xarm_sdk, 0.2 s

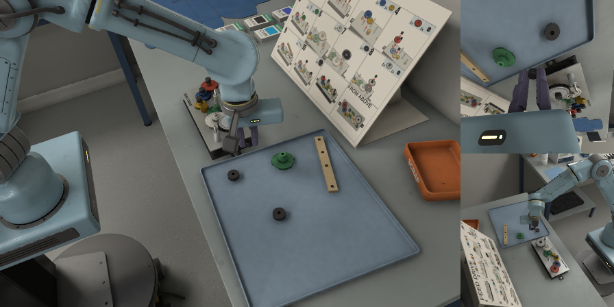R 550 -188 79, 1 0 -100, -94 34 -1, 14. Base. Camera 396 -674 589, 16 67 -73, 92 -36 -12
arm.set_servo_cartesian([550.1, -188.3, 78.8, -179.5, 0.3, -109.8])
arm.set_gripper_position(161)
base.move(0.0, 0.0, 0.0)

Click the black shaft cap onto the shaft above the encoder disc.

arm.set_servo_cartesian([549.8, -183.6, 108.1, -179.6, 0.3, -109.8])
arm.set_gripper_position(91)
base.move(-0.1, 0.0, 0.0)
